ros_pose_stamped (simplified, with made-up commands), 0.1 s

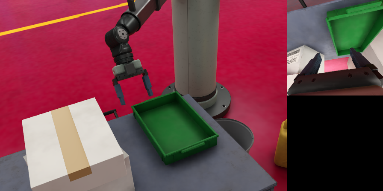R 886 -194 694, 51 31 -80, -52 86 0, 92. Camera 1712 12 1307, -79 -17 -58, -14 98 -10
pose: {position: {x: 0.8859, y: -0.1945, z: 0.6944}, orientation: {x: -0.254, y: 0.914, z: 0.087, w: 0.305}}
gripper: {position: 0.0925}

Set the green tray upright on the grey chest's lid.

pose: {position: {x: 0.8807, y: -0.1978, z: 0.7004}, orientation: {x: -0.255, y: 0.913, z: 0.087, w: 0.306}}
gripper: {position: 0.0940}
